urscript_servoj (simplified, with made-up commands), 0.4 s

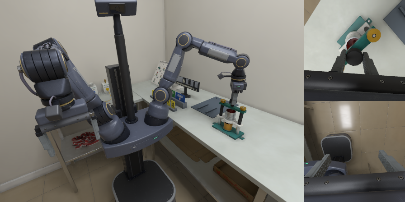R joints 18 -2 17 92 -20 89 0, 365 -316 314, 0 0 -100, 0 -100 0, 110. L joints 39 8 8 90 -19 72 -169, 364 478 207, 0 -1 -100, -62 79 0, 36. Torso joints 523. Base. Camera 764 -275 588, -79 44 -43, 51 86 -6
right: servoj([0.3090, -0.0262, 0.3000, 1.6073, -0.3410, 1.5579, -0.0039])
right: rq_move(0)
left: servoj([0.6805, 0.1457, 0.1385, 1.5698, -0.3298, 1.2599, -2.9470])
left: rq_move(171)
set_torso([0.523])
set_base([0.000, 0.000, 0.0000])

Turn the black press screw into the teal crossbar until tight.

left: servoj([0.6650, 0.1460, 0.1201, 1.5666, -0.3271, 1.2615, -2.7494])
left: rq_move(136)
